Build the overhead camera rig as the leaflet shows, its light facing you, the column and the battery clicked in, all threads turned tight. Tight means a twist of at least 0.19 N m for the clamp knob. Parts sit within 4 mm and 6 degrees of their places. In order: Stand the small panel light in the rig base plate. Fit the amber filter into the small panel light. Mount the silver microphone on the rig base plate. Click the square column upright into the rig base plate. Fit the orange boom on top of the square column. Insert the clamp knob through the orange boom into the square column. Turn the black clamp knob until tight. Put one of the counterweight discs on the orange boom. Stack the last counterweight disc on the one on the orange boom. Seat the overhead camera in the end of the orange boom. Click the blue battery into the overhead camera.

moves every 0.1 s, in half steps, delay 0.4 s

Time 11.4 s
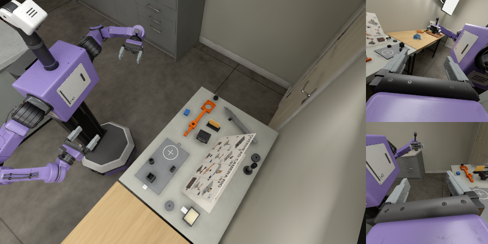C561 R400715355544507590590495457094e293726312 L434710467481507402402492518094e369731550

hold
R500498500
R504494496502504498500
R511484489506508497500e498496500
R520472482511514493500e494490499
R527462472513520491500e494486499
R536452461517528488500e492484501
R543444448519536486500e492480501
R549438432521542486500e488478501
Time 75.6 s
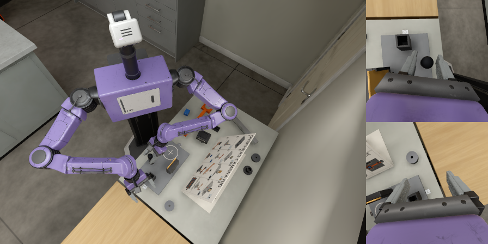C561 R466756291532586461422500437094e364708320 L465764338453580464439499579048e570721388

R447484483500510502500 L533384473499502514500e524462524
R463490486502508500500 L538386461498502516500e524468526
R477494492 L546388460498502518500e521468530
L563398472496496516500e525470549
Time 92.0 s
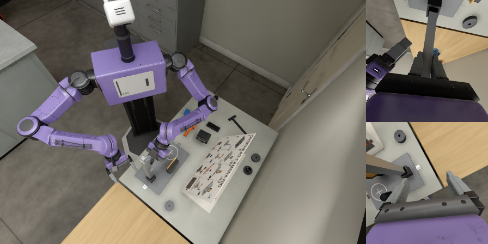C561 R441751312528587459416500445094e344703353 L469737317457571444580500439024e547729404

L500510500
L500510500
L500510502
L500512502
L500512502
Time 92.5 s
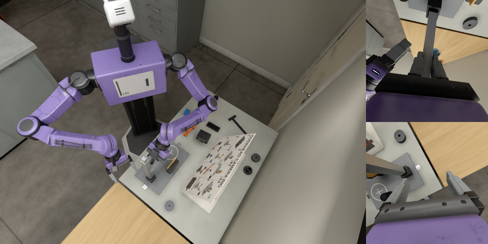C561 R441751312528587459416500445094e344703353 L470738317457570444580500439024e547730405

L500512502
L500510502
L500510500
L500510500
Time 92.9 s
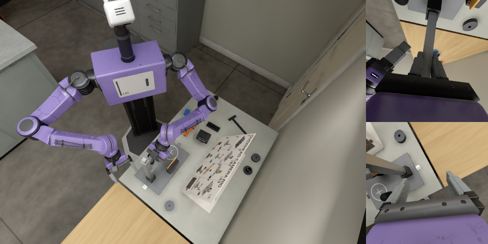C561 R441751312528587459416500445094e344703353 L470741317457570444580500439024e547731406

L500512500
L500512502
L500512502
L500510502
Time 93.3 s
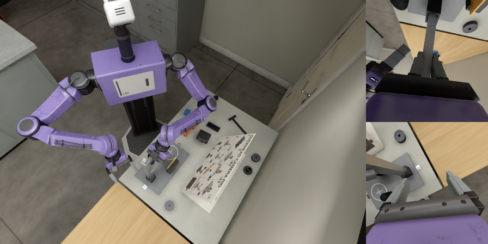C561 R441751312528587459416500445094e344703353 L470743317457570444580500439024e547732406

L500510500
L500510500
L500510500
L500510502
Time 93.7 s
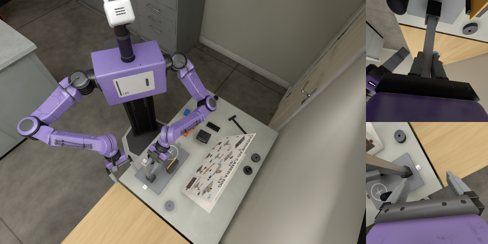C561 R441751312528587459416500445094e344703353 L470745317457570444580500439024e547734407

L500510502
L500512502
L500512500
L500512500
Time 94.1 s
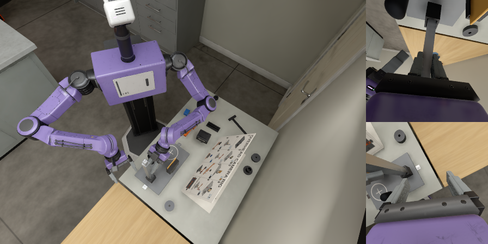C561 R441751312528587459416500445094e344703353 L470748317457570444580500439024e546735408

L500510500
L500510502
L500510502
L500510502
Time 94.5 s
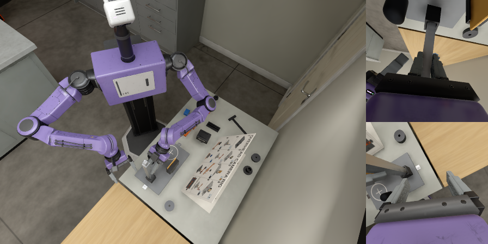C561 R441751312528587459416500445094e344703353 L470750317457570444580500439024e546736409

L502510500
L500514500
L500516498
L500518498
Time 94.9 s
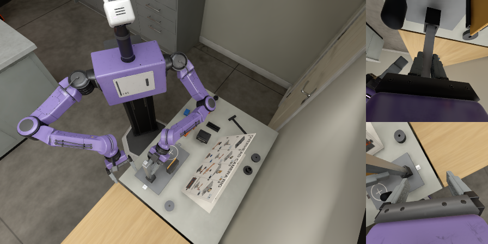C561 R441751312528587459416500445094e344703353 L470752317457570444580500439024e546736409

L500522498502500500500
L500524498
L500526500
L500528500
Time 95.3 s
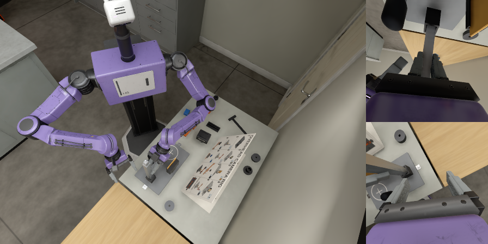C561 R441751312528587458416500445094e344703353 L470752317456569443579500439024e546737410

L500532500
L500534500
L500536500
L500502496500500500500
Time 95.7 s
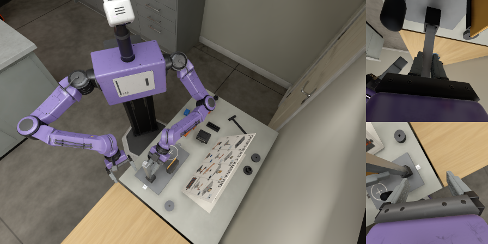C561 R441751312528587458416500445094e344703353 L470753317456568442579500439024e546737411

hold
hold
hold
hold
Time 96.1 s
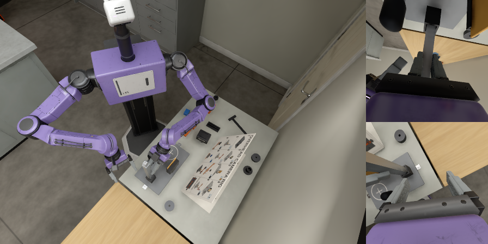C561 R441751313528587458416500445094e344703353 L470753317455567441579500439024e546738411

L500502496502500500521
R500502498
hold
hold
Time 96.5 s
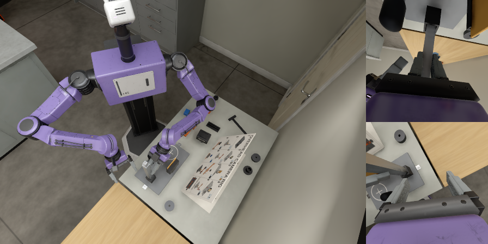C561 R441751312528587459416500445094e344703353 L470753317455567441579500439024e546738411

hold
hold
hold
hold
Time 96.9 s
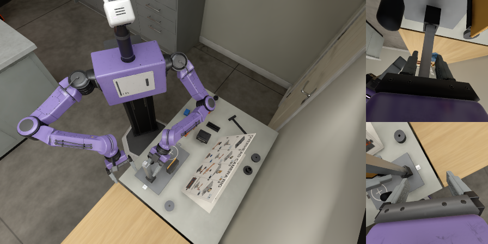C561 R441751312528587459416500445094e344703353 L470753316455568442579500439045e546738411

L511484513
R502500502500498500476 L525464531
R517496516500490500500 L548446545500504496500
R533492531500482500500 L569440553501508490500
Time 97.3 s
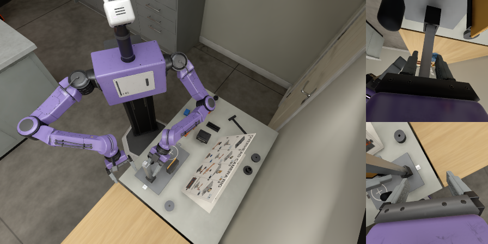C561 R441751312528587459416500445094e344703353 L470753316455568442579500439045e546738411

R554488547500470500500 L592450547502516482500
R565486556500462500500 L609464537504522476500
R572486565500458500500 L620476530505526472500
R574488567500456500500 L622480528505526470500
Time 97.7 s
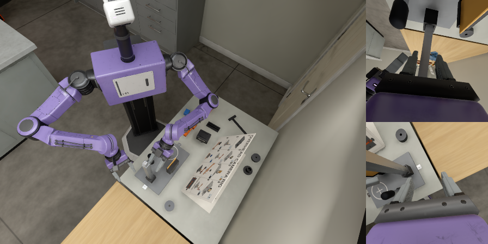C561 R442751313529587460418501442070e344703353 L475746322455568442579499438045e551736414

R574492567500456500500 L624484530505528470500e552426547
R572492567500456500500 L623486534505528468500e547422551
R572496567500456500500 L623488540507528469500e541422554
R572498569500456498500e554512479 L618492545507528469500
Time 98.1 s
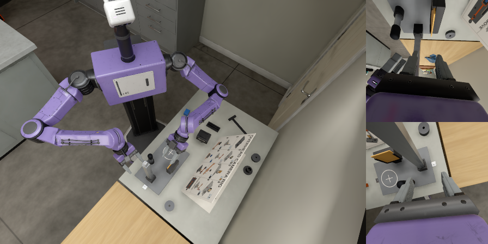C561 R453749323537587466432500427070e349703349 L492740329458575448571491430045e562725421

R572500569500456498500e558512479 L614496551507528469500
R570502569500456498500e562512482 L609500555505528468500
R570506567500456500500e564508482 L607502558505528468500
R570510569500456500500e568514486 L605504562505530468500
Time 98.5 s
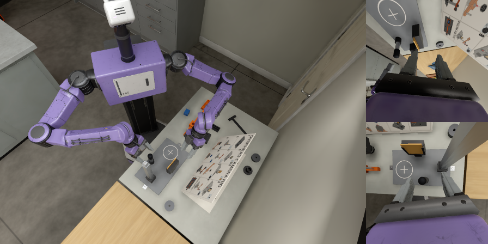C561 R468747337545587479459500409070e358703345 L518737336467585459552480417045e571712431

R568514569500458500500 L600508566507530469500
R568516569500458500500 L598510570505528468500
R568520569500456498500 L595514575505528468500
R568522569500456498500 L593514579505528466500
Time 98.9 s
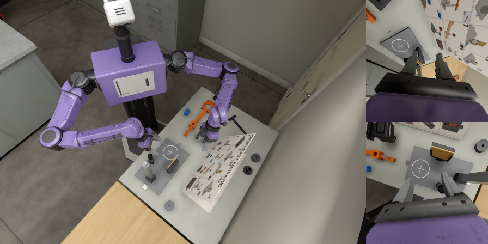C561 R481748350549587493486500401070e369705341 L538737347478592467531474409045e575704442

R566526569500456500500 L589516583507528467500
R566530569500456500500 L584520586507528469500
R566534569500456500500 L582524590505528468500
R566536567502458498500 L577526594505528468500
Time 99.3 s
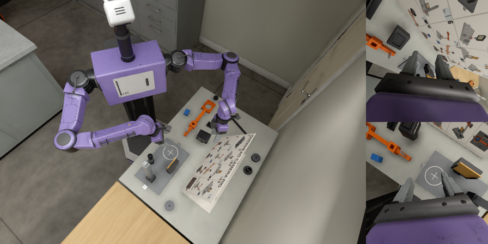C561 R494751363549587507514500401070e383707339 L556739360491596473508473404045e576697456

R566538567500458498500 L575526598505528468500
R566538567500458498500 L571528599507528469500e453452590
R564540566500456500500 L569530601505526470500
R562544566500458500500 L567532601505526470500
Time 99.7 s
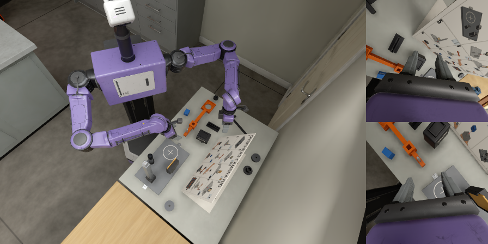C561 R506757376545587521542500409070e398710341 L572743377507597476485478404045e573691471

R557540558500462500500 L563532600505526470500
R548534549500468498500 L557532598505526472500
R533524533500478498500 L548528589504522476500
R520516522500486498500 L539522574504518480500
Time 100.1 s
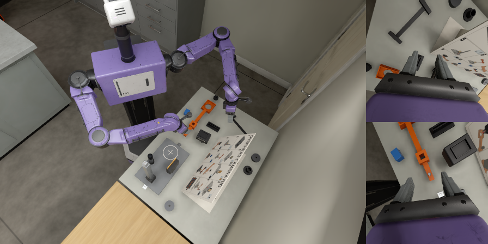C561 R518765389537587533565501424070e415713346 L585748395522595477464486408045e564683488

R509508509 L527516551504512484500e467482527
R504504502500498500500 L517510532503508490500
L509506515
L503502506
